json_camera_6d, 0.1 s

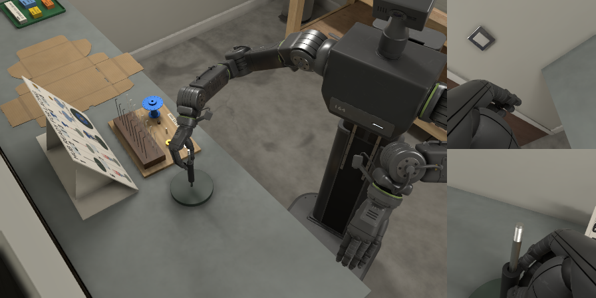R -107 47 1321, 32 87 38, -77 47 -44, 7, tips 11 29 104, 17 52 106, 3 46 106, -11 42 103, -24 44 92. L 268 193 900, 0 65 76, 60 -61 52, 81, tips 13 10 103, 18 -89 104, 3 -90 105, -11 -90 102, -24 -88 86. Base. Camera 1155, 0 -65 -76
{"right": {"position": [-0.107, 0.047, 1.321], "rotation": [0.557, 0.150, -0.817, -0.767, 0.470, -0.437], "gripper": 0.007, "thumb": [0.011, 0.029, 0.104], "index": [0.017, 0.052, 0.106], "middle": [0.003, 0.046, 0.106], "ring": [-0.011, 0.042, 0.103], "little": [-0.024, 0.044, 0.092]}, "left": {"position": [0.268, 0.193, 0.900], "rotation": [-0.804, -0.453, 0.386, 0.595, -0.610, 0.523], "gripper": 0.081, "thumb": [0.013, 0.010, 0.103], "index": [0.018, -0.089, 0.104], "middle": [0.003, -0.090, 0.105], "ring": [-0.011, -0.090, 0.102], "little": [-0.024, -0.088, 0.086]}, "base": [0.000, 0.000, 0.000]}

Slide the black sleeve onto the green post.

{"right": {"position": [-0.106, 0.066, 1.342], "rotation": [0.559, 0.151, -0.815, -0.766, 0.470, -0.438], "gripper": 0.000, "thumb": [0.014, 0.040, 0.101], "index": [0.017, 0.040, 0.102], "middle": [0.003, 0.042, 0.105], "ring": [-0.010, 0.041, 0.103], "little": [-0.023, 0.043, 0.092]}, "left": {"position": [0.268, 0.193, 0.900], "rotation": [-0.804, -0.454, 0.385, 0.595, -0.610, 0.523], "gripper": 0.081, "thumb": [0.013, 0.010, 0.103], "index": [0.018, -0.089, 0.104], "middle": [0.003, -0.090, 0.105], "ring": [-0.011, -0.090, 0.102], "little": [-0.024, -0.088, 0.086]}, "base": [0.000, 0.000, 0.000]}
